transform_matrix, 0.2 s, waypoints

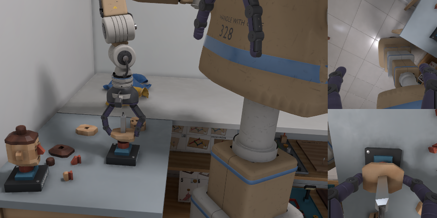R 321 -227 872, -1 0 -100, 85 -52 -1, 64, tips 0 -40 146, 0 41 146. L 298 178 1218, 0 0 -100, 0 -100 0, 126, tips 0 75 146, 0 -74 147. Base. Camera 623 589 1299, -44 -82 -37, -89 46 4
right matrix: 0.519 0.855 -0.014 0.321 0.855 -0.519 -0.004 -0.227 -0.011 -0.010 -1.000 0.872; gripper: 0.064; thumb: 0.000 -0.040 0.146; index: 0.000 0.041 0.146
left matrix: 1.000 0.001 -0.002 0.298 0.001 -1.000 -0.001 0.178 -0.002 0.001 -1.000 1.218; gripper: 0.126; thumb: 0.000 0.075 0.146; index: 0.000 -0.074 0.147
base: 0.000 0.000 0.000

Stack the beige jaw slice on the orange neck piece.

right matrix: 0.526 0.851 -0.004 0.320 0.851 -0.526 -0.002 -0.227 -0.004 -0.003 -1.000 0.865; gripper: 0.065; thumb: 0.000 -0.042 0.146; index: 0.000 0.043 0.146
left matrix: 1.000 0.001 -0.001 0.297 0.001 -1.000 -0.001 0.178 -0.001 0.001 -1.000 1.218
base: 0.000 0.000 0.001
